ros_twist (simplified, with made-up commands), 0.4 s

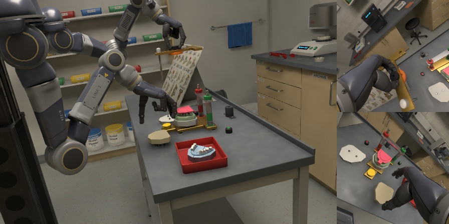R 389 -71 95, 0 0 -100, 100 2 0, 91, tips 15 -7 124, 24 100 125, 6 100 125, -10 41 64, -22 40 58. L 543 207 293, 0 0 -100, -100 2 0, 23, tips 15 -25 125, 24 -64 125, 6 -64 125, -10 -43 56, -22 -42 51. Base. Camera 285 -940 393, 16 94 -31, 97 -21 -13

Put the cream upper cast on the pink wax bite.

right_twist: {linear: {x: -0.018, y: -0.015, z: -0.045}, angular: {x: 0.00, y: 0.00, z: 0.00}}
right_gripper: {position: 0.091}
right_thumb: {thumb_x: 0.000, thumb_y: 0.000, thumb_z: 0.000}
right_index: {index_x: 0.000, index_y: 0.000, index_z: 0.000}
right_middle: {middle_x: 0.000, middle_y: 0.000, middle_z: 0.000}
right_ring: {ring_x: 0.000, ring_y: -0.003, ring_z: 0.001}
right_little: {little_x: 0.002, little_y: -0.003, little_z: 0.003}
left_twist: {linear: {x: 0.001, y: -0.001, z: 0.000}, angular: {x: 0.00, y: 0.00, z: 0.00}}
left_gripper: {position: 0.009}
left_thumb: {thumb_x: 0.000, thumb_y: 0.000, thumb_z: 0.000}
left_index: {index_x: 0.000, index_y: 0.000, index_z: 0.000}
left_middle: {middle_x: 0.000, middle_y: 0.000, middle_z: 0.000}
left_ring: {ring_x: 0.000, ring_y: 0.000, ring_z: 0.000}
left_little: {little_x: 0.000, little_y: 0.000, little_z: 0.000}
cmd_vel: {linear: {x: 0.000, y: 0.000}, angular: {z: 0.000}}
